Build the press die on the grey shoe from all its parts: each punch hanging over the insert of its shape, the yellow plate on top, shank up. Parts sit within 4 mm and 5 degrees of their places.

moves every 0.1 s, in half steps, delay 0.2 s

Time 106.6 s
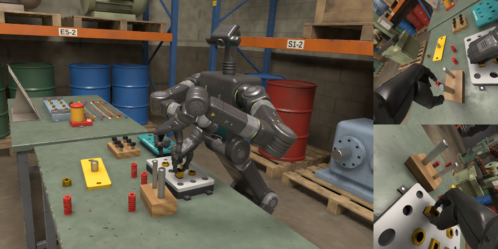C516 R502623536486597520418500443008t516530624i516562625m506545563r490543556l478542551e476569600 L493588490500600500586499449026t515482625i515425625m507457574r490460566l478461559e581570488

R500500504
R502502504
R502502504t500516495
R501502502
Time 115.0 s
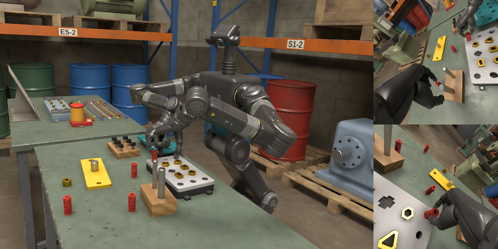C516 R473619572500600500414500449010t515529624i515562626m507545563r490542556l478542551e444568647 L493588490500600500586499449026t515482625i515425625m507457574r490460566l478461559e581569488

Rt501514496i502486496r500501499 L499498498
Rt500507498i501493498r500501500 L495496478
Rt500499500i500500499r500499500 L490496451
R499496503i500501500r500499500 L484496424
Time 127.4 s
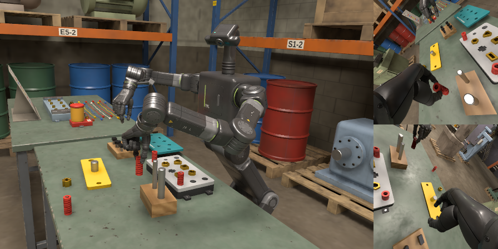C516 R437587590500600501465500406020t515522624i515571626m507543574r490540566l479539560e444550691 L470592493500600500564499423009t515471624i515437626m507456565r490459558l478459553e550571494

L600454572502520499500m500499499r499499499l500500499
L604474576502522499500
L608488578502524499500e583504490
L608498578502522499500r500498499e587498492
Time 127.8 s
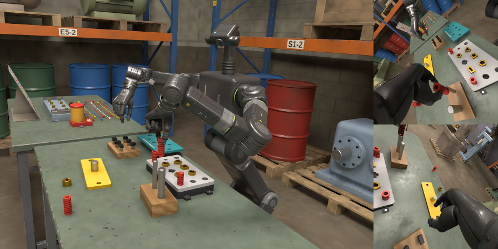C516 R437587590500600501465500406020t515522624i515571626m507543574r490540566l479539560e444550691 L491580508499600499551499414009t515470624i515437626m507456563r490458557l478458551e566570490

L608510578504522498500e589496498
L602526577504522498500
L590542567502518499500
L576558557502516499500
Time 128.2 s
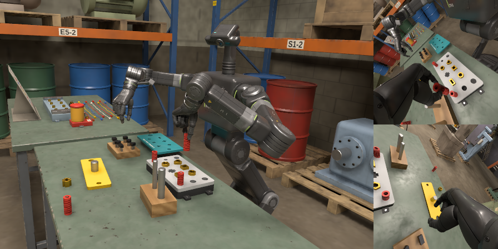C516 R437587590500600501465500406020t515522624i515571626m507543574r490540566l479539560e444550691 L511581522500600499539499408010t515470624i515437626m507455563r490457556l478458551e580570488

L558572544502512499500
L539578531502508499500
L525582521502506499500
R499498503 L516584514
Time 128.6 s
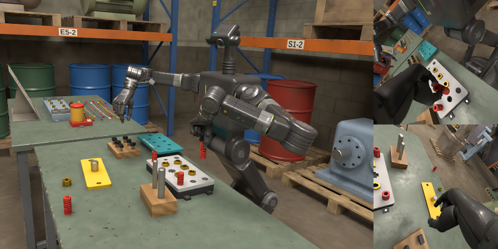C516 R437587590499600501465500406020t515522624i515571626m507543574r490540566l479539560e444550691 L526596533500600499528499404010t515470624i515437626m507455563r490457556l478458551e601567491

L508578507
L504562503
L501534502
L501508502
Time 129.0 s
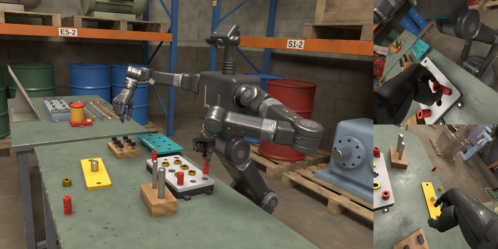C516 R437587590499600501465500406020t515522624i515571626m507543574r490540566l479539560e444550691 L528611535501600500527500404010t515470624i515437626m507455563r490457556l478458551e605567493

hold
hold
hold
hold
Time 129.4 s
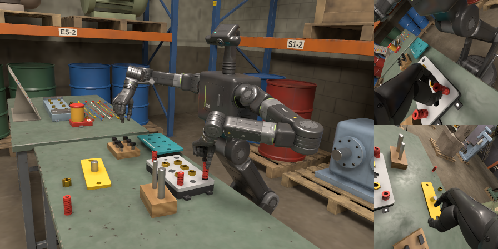C516 R437587590499600501465500406020t515522624i515571626m507543574r490540566l479539560e444550691 L529614535500600500527500404010t515470624i515437626m507455563r490457556l478458551e606568493

L498498501
hold
L498500501500502500500
Li503515495
